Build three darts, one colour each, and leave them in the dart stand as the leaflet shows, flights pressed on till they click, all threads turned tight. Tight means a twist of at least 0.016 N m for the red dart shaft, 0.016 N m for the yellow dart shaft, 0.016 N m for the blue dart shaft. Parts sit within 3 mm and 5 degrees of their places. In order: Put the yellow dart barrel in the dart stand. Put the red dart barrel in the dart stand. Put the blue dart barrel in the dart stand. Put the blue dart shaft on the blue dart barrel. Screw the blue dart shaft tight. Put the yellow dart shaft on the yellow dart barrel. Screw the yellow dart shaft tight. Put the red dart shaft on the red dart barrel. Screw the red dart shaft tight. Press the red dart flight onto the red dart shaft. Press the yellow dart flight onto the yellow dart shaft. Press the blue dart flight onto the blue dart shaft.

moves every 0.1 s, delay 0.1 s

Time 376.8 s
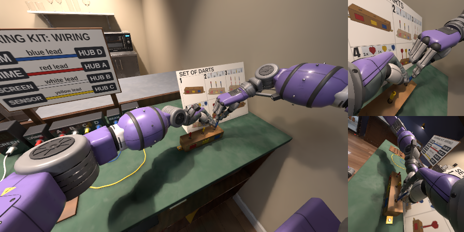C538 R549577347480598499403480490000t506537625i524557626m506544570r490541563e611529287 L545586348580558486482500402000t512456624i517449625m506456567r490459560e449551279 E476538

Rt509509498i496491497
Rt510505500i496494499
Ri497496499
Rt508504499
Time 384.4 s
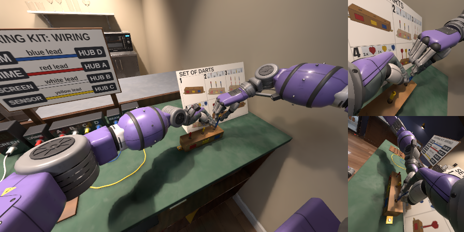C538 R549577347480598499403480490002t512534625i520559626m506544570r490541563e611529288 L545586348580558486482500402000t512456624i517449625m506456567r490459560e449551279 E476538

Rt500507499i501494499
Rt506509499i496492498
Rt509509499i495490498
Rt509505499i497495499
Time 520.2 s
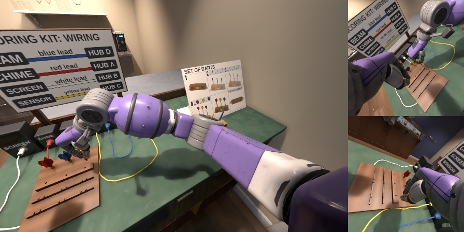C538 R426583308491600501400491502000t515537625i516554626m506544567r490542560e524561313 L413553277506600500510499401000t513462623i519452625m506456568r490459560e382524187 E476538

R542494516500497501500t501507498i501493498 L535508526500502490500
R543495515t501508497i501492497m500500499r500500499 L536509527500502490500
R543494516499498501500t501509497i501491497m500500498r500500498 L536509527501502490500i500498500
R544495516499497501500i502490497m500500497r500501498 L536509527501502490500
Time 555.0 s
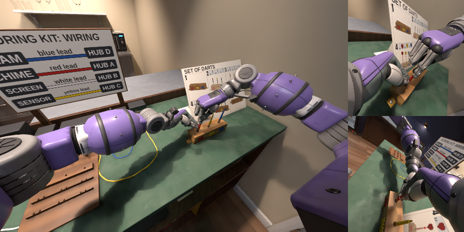C538 R529577344481598501403481483000t508542625i521551626m507544569r490542562e604548294 L525586346581558491490500401000t511458624i517451625m506456567r490459560e430546275 E476538

Rt509506498
hold
Rt508507497i498493497
Rt508508497
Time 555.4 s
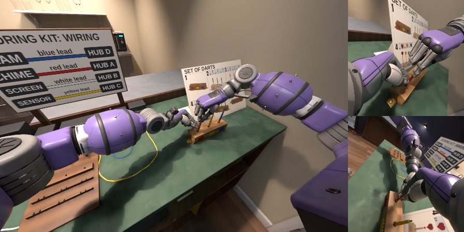C538 R529577345481598501403481483000t510540625i520553626m507544569r490542562e604548294 L525586346581558491490500401000t511458624i517451625m506456567r490459560e430546275 E476538

Rt508509497
Ri500491497
hold
Rt504498500i499502500
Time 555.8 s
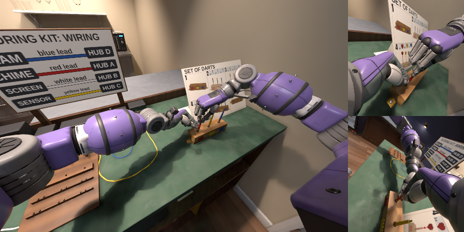C538 R529578345481598501403481483000t513539625i517554626m507544569r490542562e604548294 L525586346581558491490500401000t511458624i517451625m506456567r490459560e430546275 E476538

Rt503495500i499505500
hold
Rt497498500i503503500
Rt492501500i507499500
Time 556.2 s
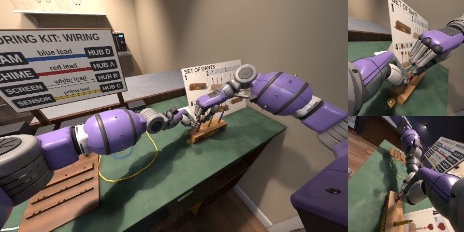C538 R529578345481598501403481483002t516534625i516558626m507544569r490542562e604548294 L525586346581558491490500401000t511458624i517451625m506456567r490459560e430546275 E476538

Rt490504500i509496500
Rt493506499i506495499
Rt499507500i501494499
Rt506508499i497492498
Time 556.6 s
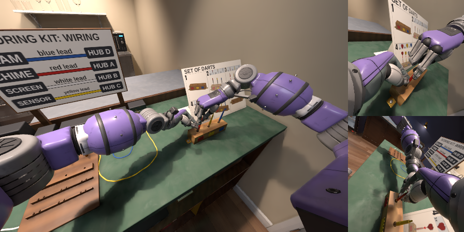C538 R529578345481598501403481483000t506539624i525554625m507544569r490542562e604548294 L525586346581558491490500401000t511458624i517451625m506456567r490459560e430546275 E476538

Rt509509499i496491498
Rt509505499i497495499
Ri497496498
hold
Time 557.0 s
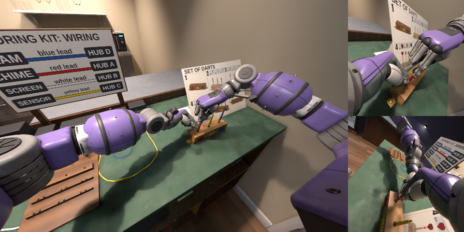C538 R529577345481598501403481483000t509542625i522552626m507544569r490542562e604548294 L525586346581558491490500401000t511458624i517451625m506456567r490459560e430546275 E476538

Rt508506498i498494497
Rt508507497i498493497
Rt508508497i498493497
Rt508509497
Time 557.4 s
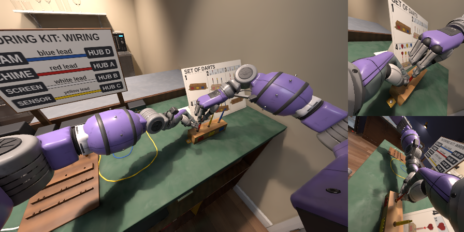C538 R529578345481598501403481483000t510540624i519553625m507544569r490542562e604548294 L525586346581558491490500401000t511458624i517451625m506456567r490459560e430546275 E476538

Ri500492497
hold
Rt504499500i499501500
Rt504496500i499504500
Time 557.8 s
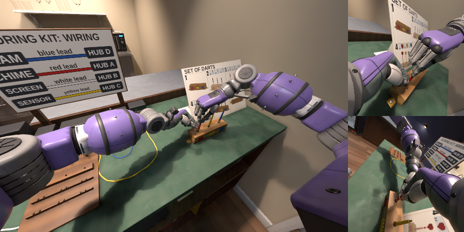C538 R529578345481598501403481483000t512539625i517554626m507544569r490542562e604548294 L525586346581558491490500401000t511458624i517451625m506456567r490459560e430546275 E476538

Rt504495500i499505500
Rt499497500i501503500
Rt494500500i505501500
Rt490503500i508497500
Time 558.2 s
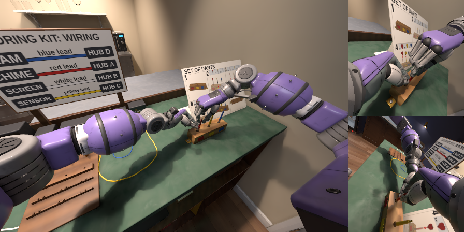C538 R529578345481598501403481483002t515534625i517559626m507544569r490542562e604548294 L525586346581558491490500401000t511458624i517451625m506456567r490459560e430546275 E476538

Rt491505500i508495500
Rt496506499i503494499
Rt503508499i498493498
Rt508509499i495491498
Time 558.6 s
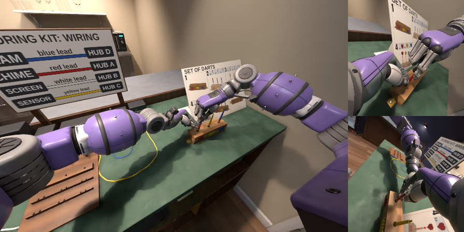C538 R529578345481598501403481483000t505540624i525553625m507544569r490542562e604548294 L525586346581558491490500401000t511458624i517451625m506456567r490459560e430546275 E476538

Rt510506500i496494499
Ri497496499
Rt508505499
Rt508506498
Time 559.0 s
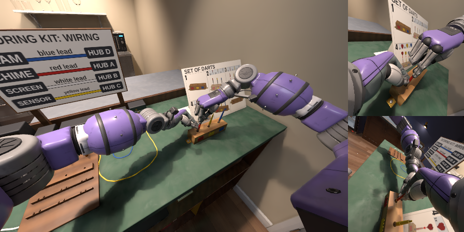C538 R529577345481598501403481483000t509541625i520552626m507544569r490542562e604548294 L525586346581558491490500401000t511458624i517451625m506456567r490459560e430546275 E476538

Rt508507497i498494497
Rt508507497i498493497
Rt508508497
Rt508509497
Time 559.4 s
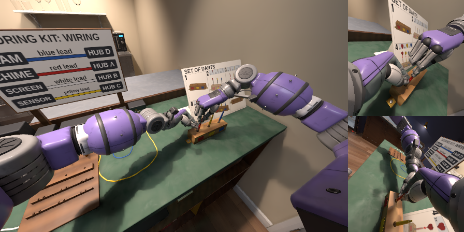C538 R529578345481598501403481483000t511539624i518554626m507544569r490542562e604548294 L525586346581558491490500401000t511458624i517451625m506456567r490459560e430546275 E476538

Ri500491497
Rt504500500i499501500
Rt504497500i499503500
Rt503495500i499505500
